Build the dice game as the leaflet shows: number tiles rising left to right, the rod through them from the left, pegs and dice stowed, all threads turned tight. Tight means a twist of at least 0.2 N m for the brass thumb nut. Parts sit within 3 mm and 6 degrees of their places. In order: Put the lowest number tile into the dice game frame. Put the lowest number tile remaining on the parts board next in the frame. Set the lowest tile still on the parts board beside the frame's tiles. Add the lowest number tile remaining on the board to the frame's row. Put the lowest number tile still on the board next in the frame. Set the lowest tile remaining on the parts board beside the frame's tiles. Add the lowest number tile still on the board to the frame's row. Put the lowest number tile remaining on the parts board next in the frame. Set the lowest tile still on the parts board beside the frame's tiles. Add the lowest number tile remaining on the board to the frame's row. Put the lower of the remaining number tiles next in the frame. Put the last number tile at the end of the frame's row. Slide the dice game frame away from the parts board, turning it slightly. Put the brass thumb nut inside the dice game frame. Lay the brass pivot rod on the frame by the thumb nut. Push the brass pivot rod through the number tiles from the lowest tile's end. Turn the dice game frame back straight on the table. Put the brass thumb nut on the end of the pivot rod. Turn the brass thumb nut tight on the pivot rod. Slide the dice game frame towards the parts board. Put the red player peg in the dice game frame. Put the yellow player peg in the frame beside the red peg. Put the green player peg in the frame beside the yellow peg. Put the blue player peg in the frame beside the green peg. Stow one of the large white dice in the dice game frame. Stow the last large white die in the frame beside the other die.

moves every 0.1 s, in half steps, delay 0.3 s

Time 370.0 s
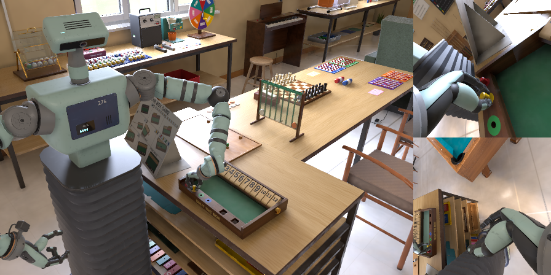C530 R408676416544527586532585458028t513511604i513567605m505537562e318639429 L491728543498600506584505446007t513471604i520452605m505452605e514640581

Lt500502500i500498500m500497500
L500496500t500503500i500497500m500497500
L500494500t500506500i500492500m500492500
L498492502t500505500
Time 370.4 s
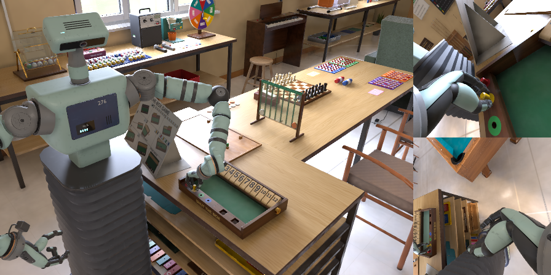C530 R408676416544527586532585458028t513511604i513567605m505537562e318639429 L491728544498600506584505446011t513474604i520450605m505450605e514639581

L498480502
L501462506498502500500
L508442527498510500500
L520432551498518500500
